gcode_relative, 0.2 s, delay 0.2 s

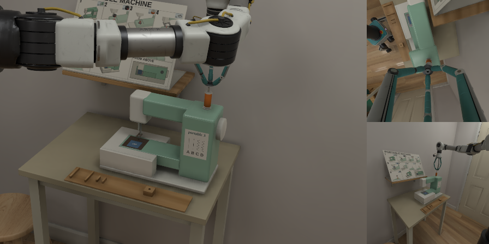R 458 -633 1162, -1 -1 -100, 39 -92 0, 20, tips 0 -16 199, 14 8 200, -14 8 200. Base. Camera -945 -427 1757, 88 -8 -47, -6 -100 6

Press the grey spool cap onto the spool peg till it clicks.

G91 G1 X-0.1 Y-0.2 Z-4.2 A0.0 B0.0 C0.0 S4.8
